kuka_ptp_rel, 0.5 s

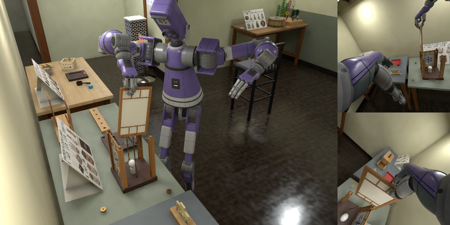R joints 123 24 -86 73 95 -68 -1, 575 -17 561, 16 -9 -98, 64 77 3, 2, tips 16 38 125, 24 55 126, 7 54 126, -10 43 56. L joints 86 125 -66 119 140 -51 -23, 288 401 490, 17 -38 -91, -95 20 -26, 96, tips 15 12 123, 21 -106 124, 4 -106 125, -13 -107 122. Torso joints 519. Base. Camera 1526 549 1095, -80 -32 -51, -37 93 -2

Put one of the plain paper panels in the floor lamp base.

R: PTP_REL {A1 -1.06, A2 -0.51, A3 -0.04, A4 -0.05, A5 -0.30, A6 0.89, A7 -0.12}
R: GRIP(0.0)
L: PTP_REL {A1 0.00, A2 -0.08, A3 -0.10, A4 -0.15, A5 0.02, A6 -0.04, A7 -0.10}
